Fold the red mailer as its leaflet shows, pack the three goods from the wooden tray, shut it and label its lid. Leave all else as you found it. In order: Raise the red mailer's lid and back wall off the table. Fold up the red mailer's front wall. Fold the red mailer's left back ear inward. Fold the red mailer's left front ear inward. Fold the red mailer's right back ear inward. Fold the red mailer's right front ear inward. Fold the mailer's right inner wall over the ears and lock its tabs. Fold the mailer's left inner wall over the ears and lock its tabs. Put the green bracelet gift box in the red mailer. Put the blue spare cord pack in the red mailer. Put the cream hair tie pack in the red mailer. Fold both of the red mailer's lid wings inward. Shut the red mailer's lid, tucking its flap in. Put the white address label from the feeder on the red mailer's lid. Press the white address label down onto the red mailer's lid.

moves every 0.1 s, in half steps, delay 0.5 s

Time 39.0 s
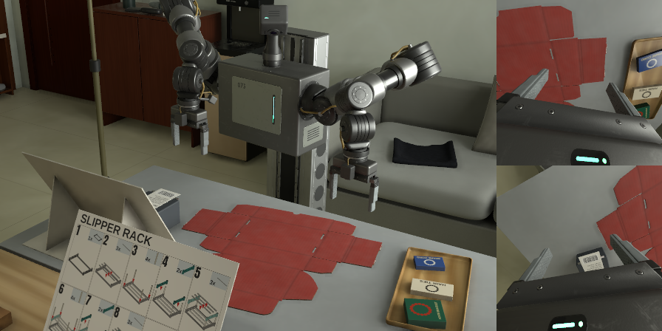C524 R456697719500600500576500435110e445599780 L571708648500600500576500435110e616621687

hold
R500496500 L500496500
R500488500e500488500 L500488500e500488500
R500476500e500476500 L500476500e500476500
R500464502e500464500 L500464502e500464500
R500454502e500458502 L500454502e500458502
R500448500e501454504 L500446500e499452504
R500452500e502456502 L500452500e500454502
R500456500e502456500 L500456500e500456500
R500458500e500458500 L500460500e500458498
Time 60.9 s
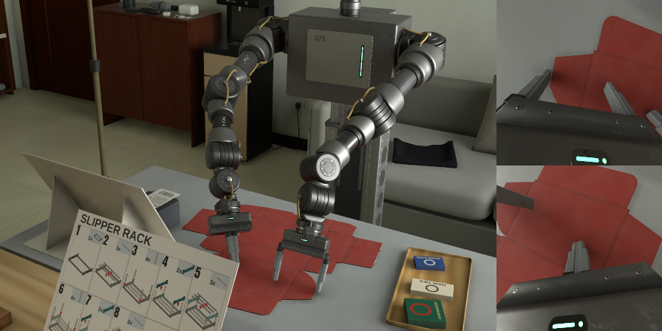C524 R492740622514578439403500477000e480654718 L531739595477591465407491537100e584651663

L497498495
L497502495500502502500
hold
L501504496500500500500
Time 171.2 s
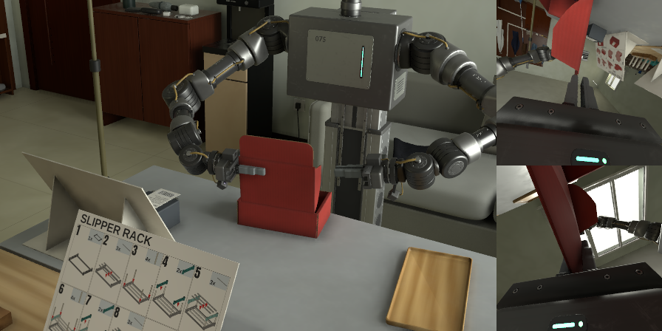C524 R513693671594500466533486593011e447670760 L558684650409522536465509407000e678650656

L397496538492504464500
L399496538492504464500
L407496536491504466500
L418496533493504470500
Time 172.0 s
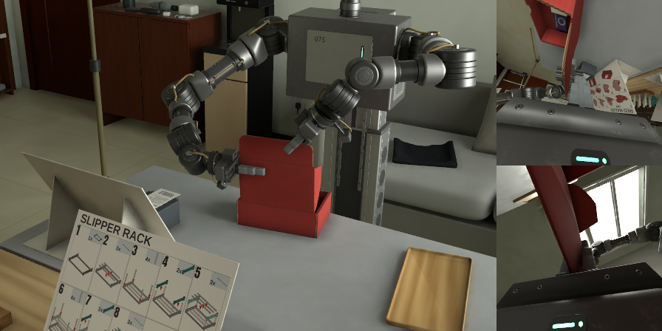C524 R513693671594499466533486593011e446670761 L524673656447578532460510409000e628613644

hold
L497470491498500500526
L498444489498500500532
L503448509e509464506
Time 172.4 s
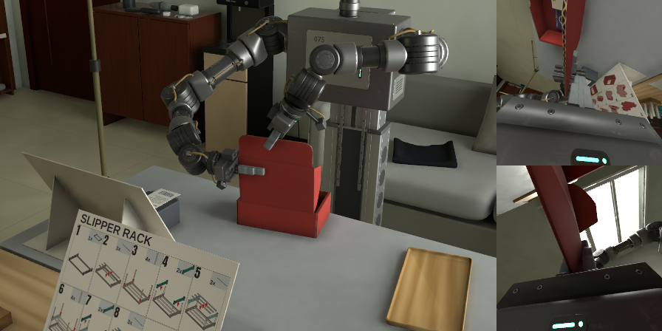C524 R513693671594499466533487593011e446670760 L513672661458586530460512409000e606606650

L513484533500500500513e517486497
L513528534e518516489
L509560522500500500468e508538487
L503552509
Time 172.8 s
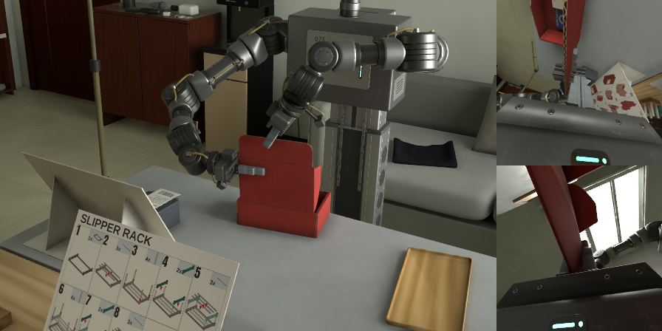C524 R513693671594499466533486593011e446670761 L513667659458586529460511409015e604602652

L502526502
hold
R502500502500500502510
R502500502500498502508 L500508498
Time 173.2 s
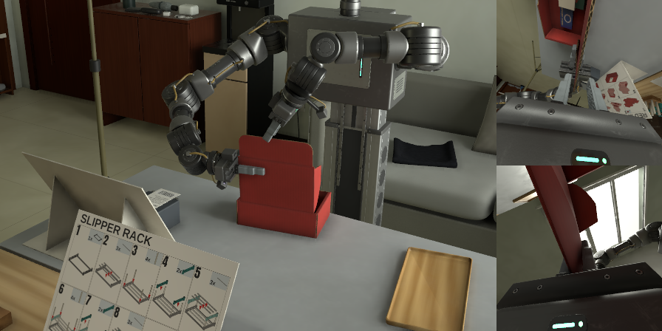C524 R513693671594499466533487593011e447670761 L515670665458586529460511409015e607604650

R501500504
hold
hold
R496498501
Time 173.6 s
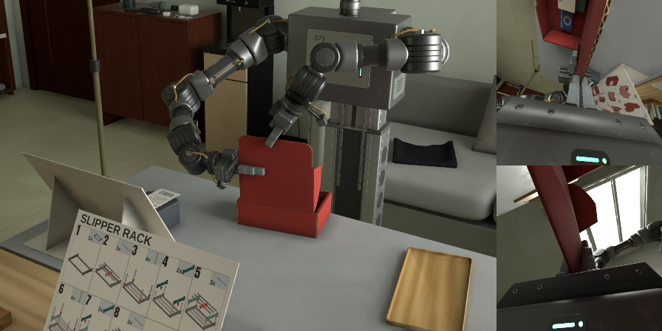C524 R513693671594499465534486593011e447670761 L515672666457586529461511409002e607606650

R491498503
R481500505
R472500510
R464500512
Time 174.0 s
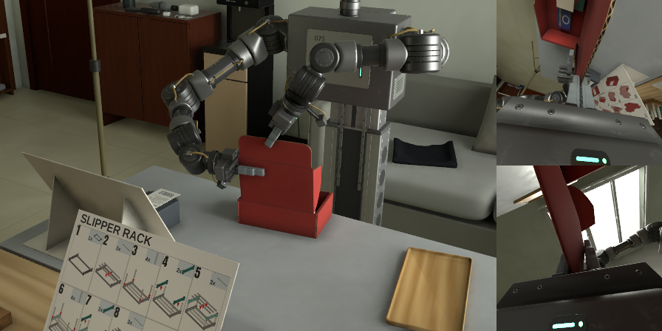C524 R513694672594500466534486593020e446670761 L514672666458586529460511409002e607606650

R462502510500500500481
R475502506
R490500500
R498500498
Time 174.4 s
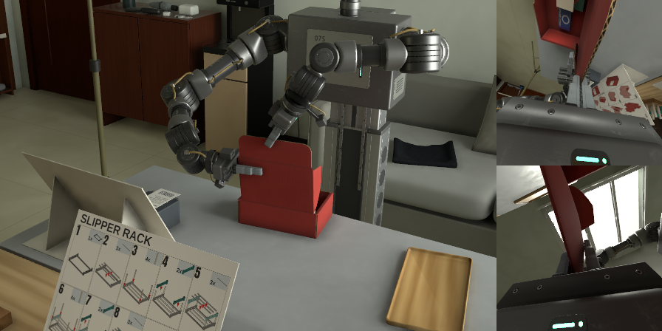C524 R511693673594500466533486593019e446669762 L514672666458586529460511409002e606606650

hold
hold
hold
hold
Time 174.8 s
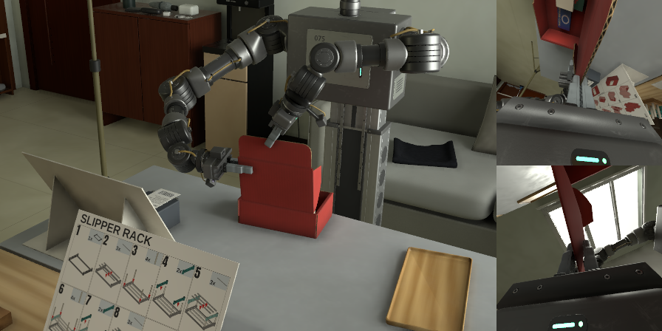C524 R505694674594500466534486593010e444668764 L514672666458586529460511409002e607606650

L503508496500500500526
hold
hold
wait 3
L500498500
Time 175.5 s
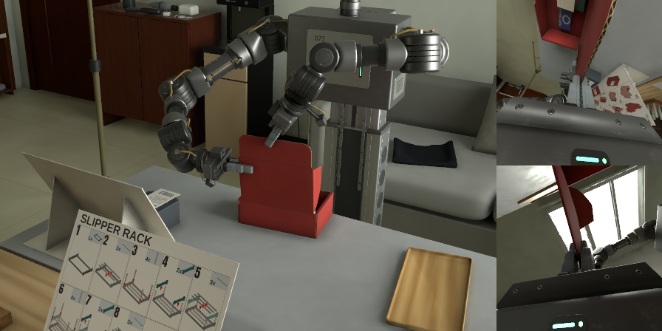C524 R505694674594500466533485593008e444667764 L514672666458586530460512409002e606606650

L500494498
L496484497
L486460498
L472444496500500500472
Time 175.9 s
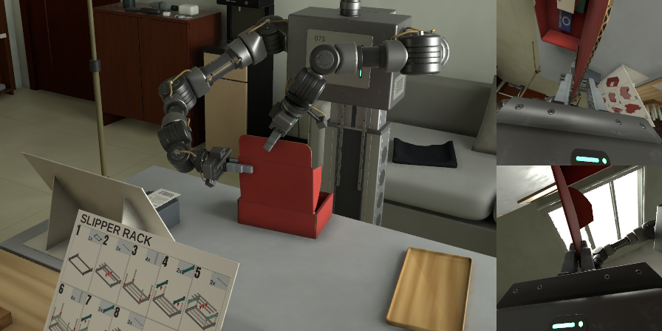C524 R505694674594500466533486593008e444667764 L515673665458586529460512409028e607606650

L459458481
L450492470
L459526479
L476546500
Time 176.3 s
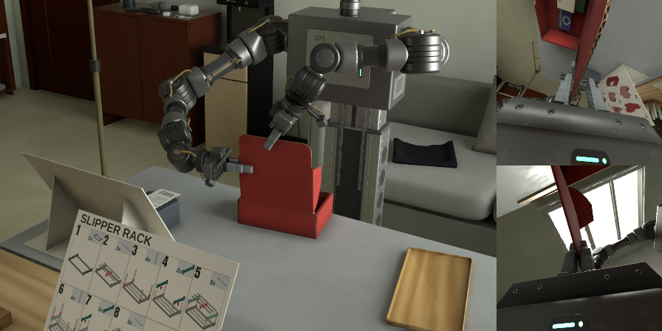C524 R505694674594500466533486593008e444667764 L514671665458586529460512409028e606604650

L490540511
L496524510
hold
L500504502
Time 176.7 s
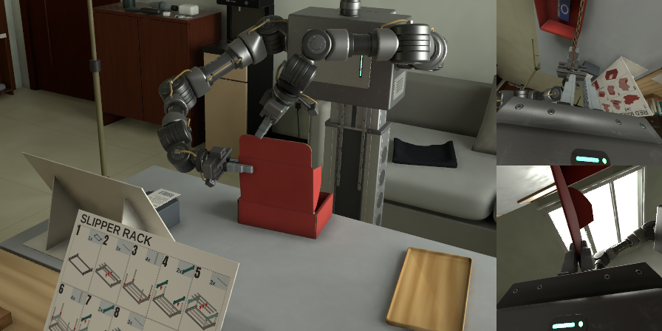C524 R505693674594500466533486593008e444667764 L507664662458586530460512409008e599601654

hold
hold
hold
hold
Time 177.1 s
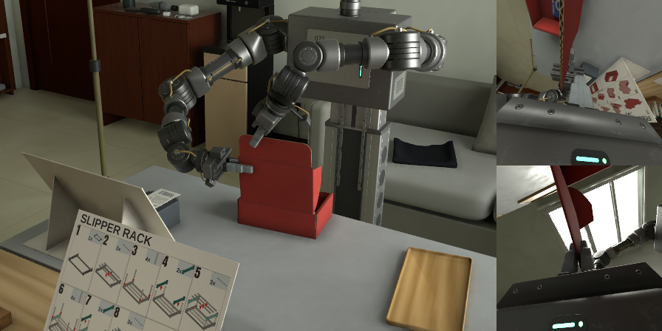C524 R505693674594500466533486593008e444667764 L504672662458586530460512409000e595606655

R506500513487500506500 L509490554496504499500e512486498
R510500524474500510500 L517482604492508499500e512478500
R510500524476500510500 L521488609490504500500e510482500
R507502517485500508500 L519504580488498500500
R509504518482500509500 L524528575488494498500
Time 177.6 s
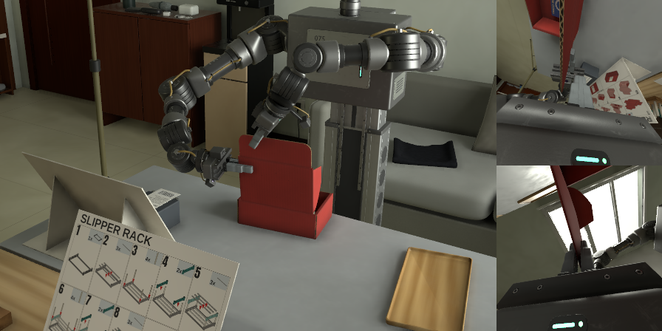C524 R505693674594500466533486593008e444667764 L504672663458586529460512409000e595606654

R514508525471502514500 L532550588487494496500
R517510533463502516500 L535570595487494496500
R516514537459502516500 L532582590485494495500
R514518537459502516500e487496530 L529590582484494497500e441530527
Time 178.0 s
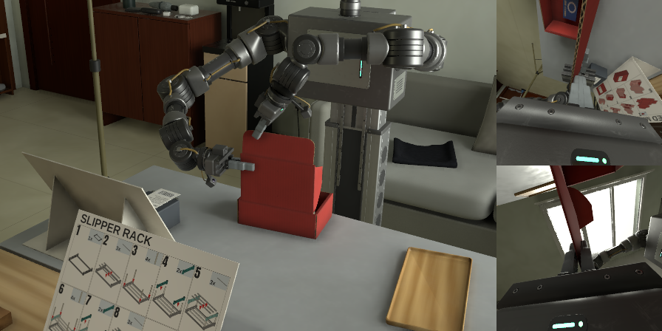C524 R506693678594500466534500594008e442667767 L506670678459587526458507410000e597603654

R515522535457502517500 L527594571484494497500
R515526535456502519500 L522592552484494499500
R513530533456502519500 L515588531483492503500
R511532530461500518500 L509582510485492506500
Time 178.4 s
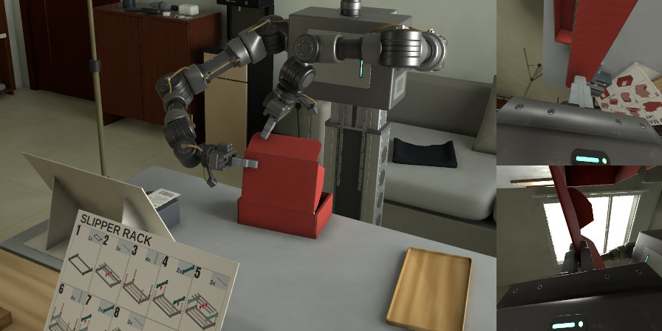C524 R509694685594502467532525592008e439667774 L514680696459591513463496407000e591606656

R512532528463500516500 L507574497485492506500
R510532524465500515500 L506564489481490505500
R509530522469500513500 L508552485477490506500e453526539
R507528521474498512500 L508540489481492505500e464520535
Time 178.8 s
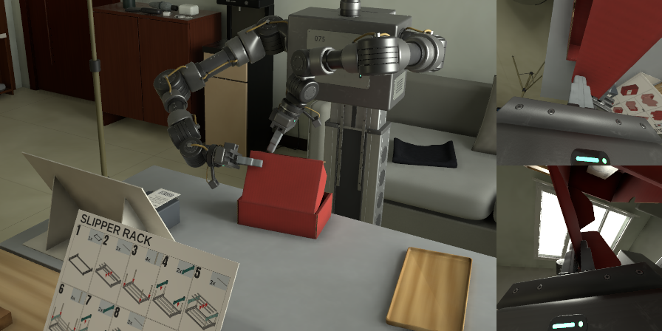C524 R512698692594503465528553580008e438666778 L518695708459591501466486407000e581611662

R505528519476498512500 L509530495489496502500e478516521
R506526515476498510500 L510520500
R506526513478498511500 L510514502
R504524513480496509500 L505510505
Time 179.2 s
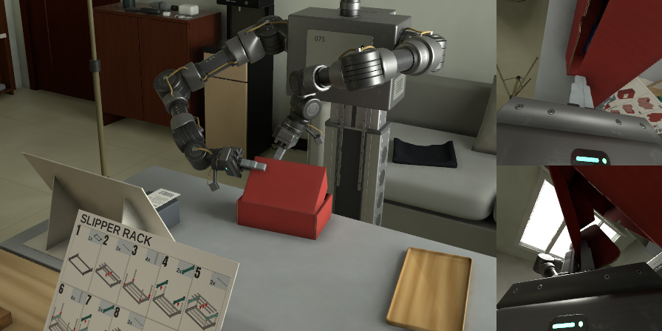C524 R515705697593504463520579559008e438668782 L519711709455588486474472408000e571622669

R504522511485498508500 L503508507
R503514509491498507500 L501506504
hold
hold
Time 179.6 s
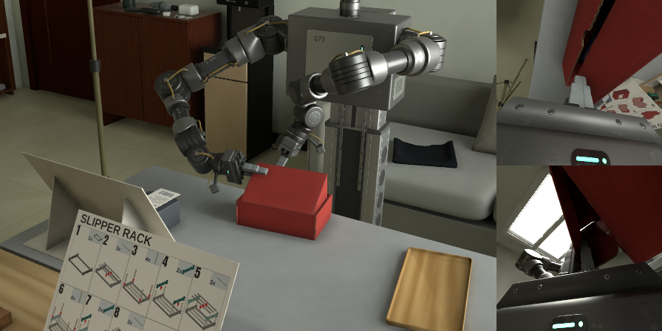C524 R515710700592504462514588545008e438669783 L521716709453586480476466409000e568625671

hold
L531448497505502495500
L558404489514506490500
L549424437518508487500
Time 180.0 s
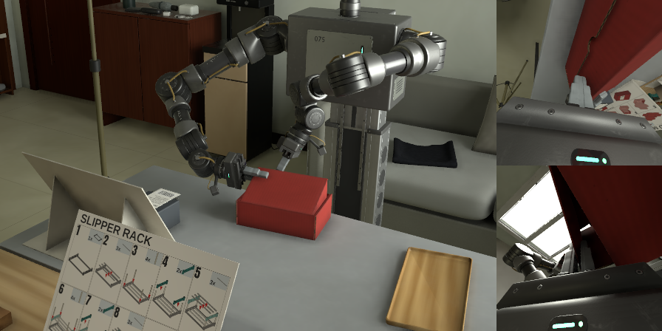C524 R516713701592505462509594534008e438670783 L522718711453586480476466409000e566626673

R504502501502498502512 L518482391518508487500e641500395
R500504498508494513500 L501516409513506492500
R498506500514488525526 L500522464
R493504505519482535500 L501516504
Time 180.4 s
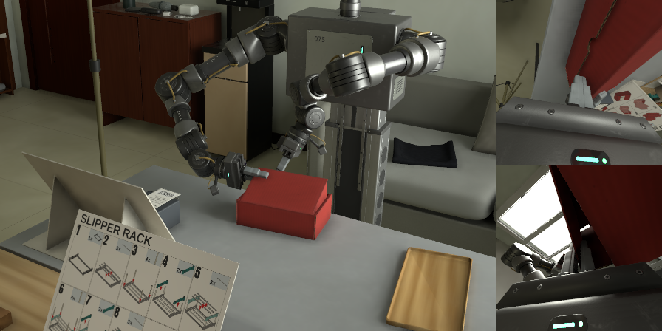C524 R516713702592505462509594534008e438670783 L523715711454587481476467409000e567624672

R492504513522480540515
R488506510522482542500
R487506506518482539518
R481498505512488528500
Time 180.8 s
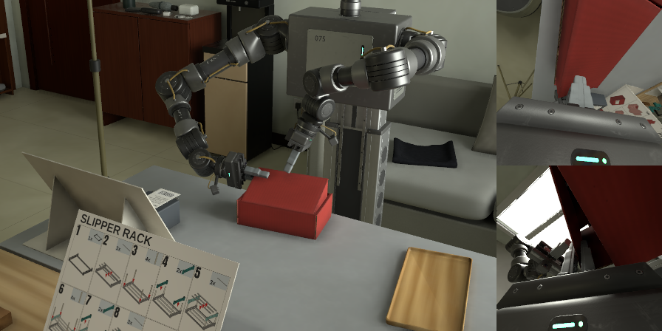C524 R516714702593509464505593536015e438668782 L529706695460592493469480407000e590618655

R472488508506492515500 L500502500
R451476512500498500500 L501510504
R433464511494508489462 L503520509
R420466507478530474500 L505532509
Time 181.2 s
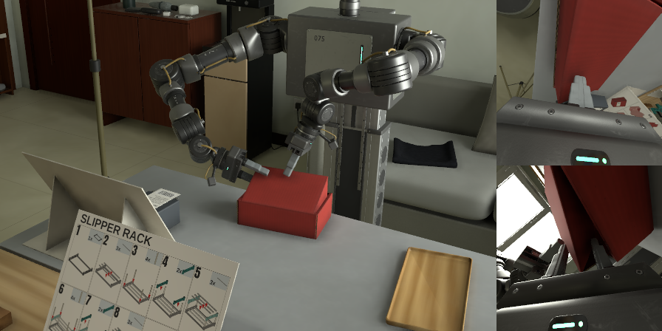C524 R514715704590537478476585547044e435655774 L529708696460592494469480407000e590620655

R410474504464554462500e486540650 L503536509
R398482506459566467500e497542654 L503536509
R390482506463566480500 L503532507
R382486503474562500500 L503528505
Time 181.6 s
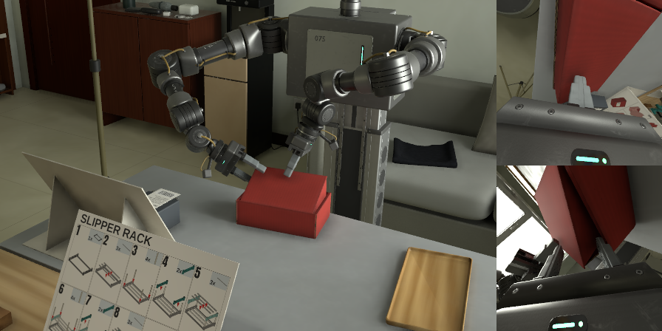C524 R507712705586548485464579549062e432647775 L530710696460592494469480407000e590622655

R378494502486560514500 L504526503
R374504502493560521500 L502520500
R372514503494560523500 L502514500
R372522503492558525500 L500506500
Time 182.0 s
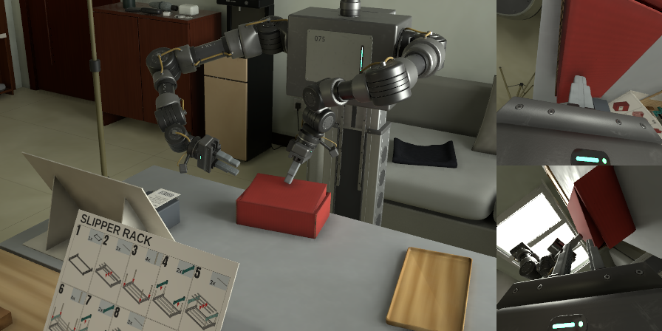C524 R490707706584525451495592538024e430652797 L530716698461592494469480407000e589627655

R382526503492554523500 L502498498
R425518502496536513500 L513470482506502501500
R472508499 L525444459515506505500
L532448430527510510500e647480441
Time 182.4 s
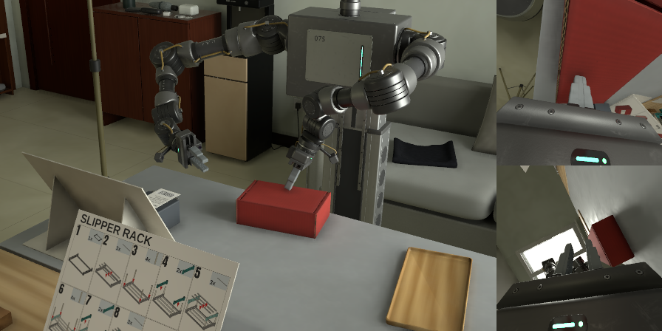C524 R466706707554521419502597526024e431651816 L531721699460592494469480407000e589632655

Re499498496 L533470412534514514500
L529482407536514516500
L524486417534514516500
L515492444523510510500
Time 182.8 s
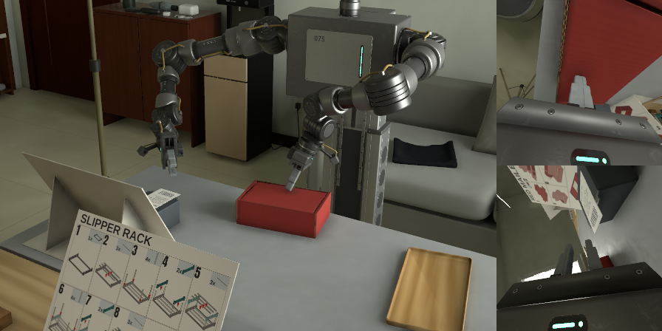C524 R443710708520523405496597522024e432652821 L531720698460592495468482407000e592631654

L507494467513506506500
L504498488
L503500496
hold
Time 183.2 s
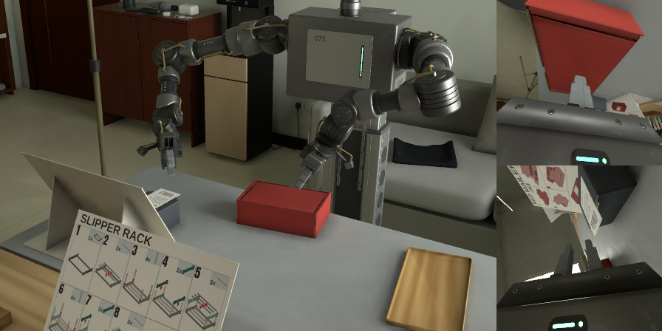C524 R443710707518523404496597522024e432651821 L539711680453586521460500408000e628631644

hold
hold
hold
R497532491
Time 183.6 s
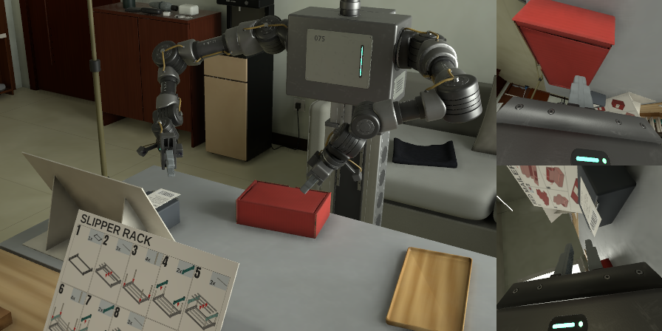C524 R443710707518523404496597522024e432651821 L540710673450581530456507410000e633632643

R495562483
R492564476
R486544475
R482524473
R482510473
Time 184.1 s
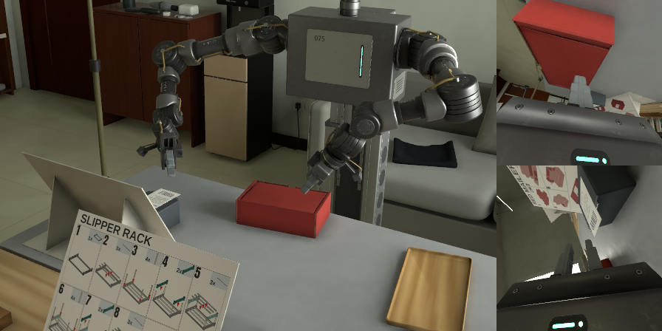C524 R443711707518522404496597522024e432651821 L540710673450581530457507410000e633632643

R485502477
R490500486500502500476
R495500493
hold
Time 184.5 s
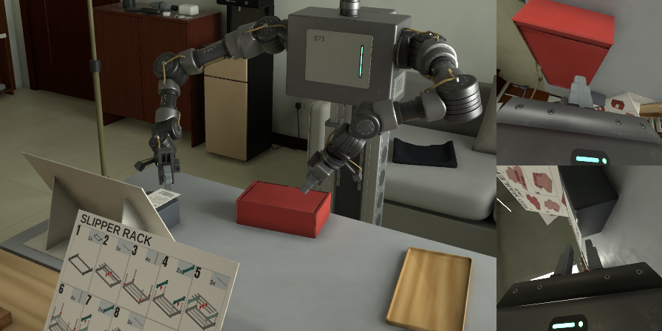C524 R440722702519522404496597522024e434660814 L540710673450582530457507410000e633632643

hold
hold
hold
R502504502
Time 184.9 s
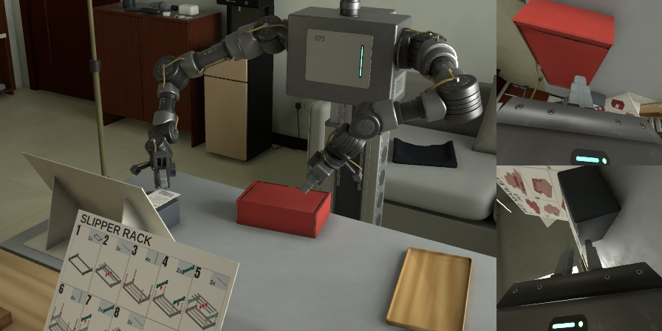C524 R438723698518522404496597522016e434662810 L540710673450582530457507410000e633632643

R503494505
R509478510
R524444526
R545418538
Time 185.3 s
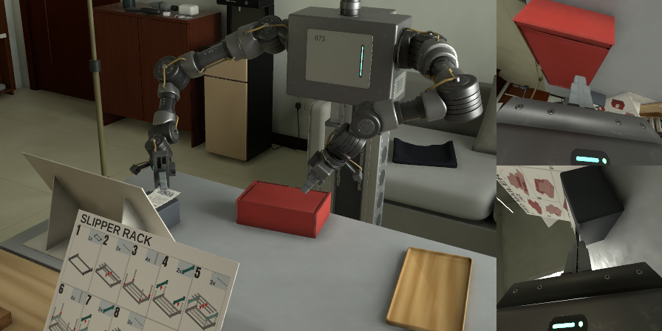C524 R438722698518521404496598521000e434663810 L540710673450581530457507410000e633632643

R578430529500496500500
R608460509497492495500e496486510
R625486494497490493500
R628492488497490493500
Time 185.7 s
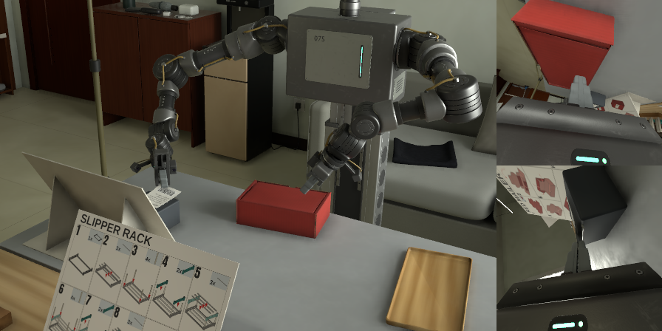C524 R439719699518522404497598522000e434661811 L540711673451582530457507410000e633632643

R627496490497490495500
R629494493497490495500
R629494493497490493500
R627494490497490493500
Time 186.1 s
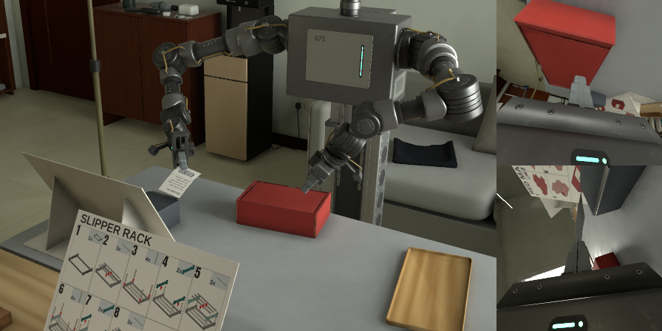C524 R456707704521521405497598521000e432653819 L540710674450581530457507410000e633632643

R625496490497492493500e526562454
R625496490497492495500e531564448
R617496493497492495500
R604496495499492496500
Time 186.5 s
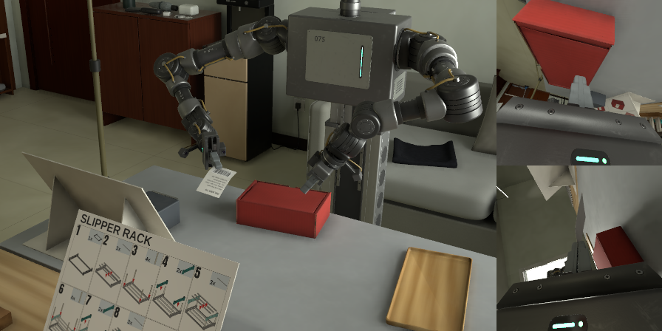C524 R483706702528518406499598519000e434660814 L540710673450582530457507410000e633633643

R572496495499494496500
R541496497
R516500499
hold
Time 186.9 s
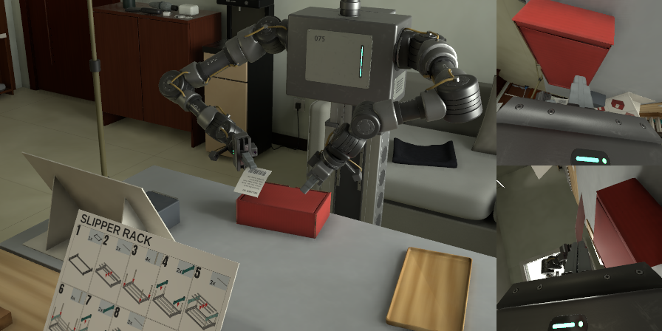C524 R511705700535515407503599517000e441676803 L540710673450581530457507410000e633632643

R500500500
hold
hold
R503524507
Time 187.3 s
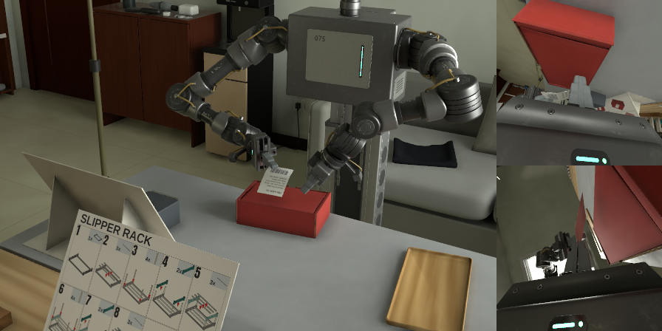C524 R522705699538514408504599516000e445683799 L540710673450581530457507410000e633632643

R504546513 L493502505
R506552515500502500500 L456514521495498491500
R506544513 L416524541491494482500
R502534511500500500500 L394530556487496480500e335492532
R499522508 L398532554487496482500e345496544
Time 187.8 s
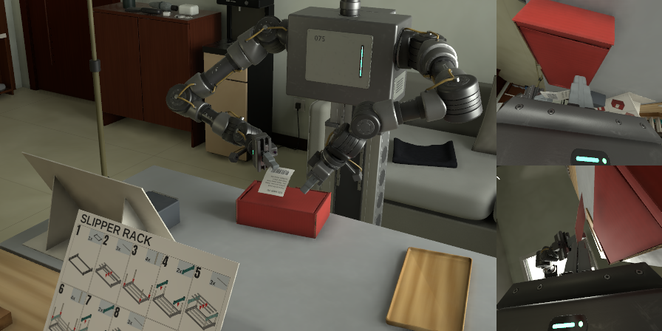C524 R522705699538514408504599516000e446683799 L540710673450581530457507410000e633632643

R501510504 L436530534490498488500
L477528515
R504500499 L502524498
R502500498500500500512 L504518499500500500500
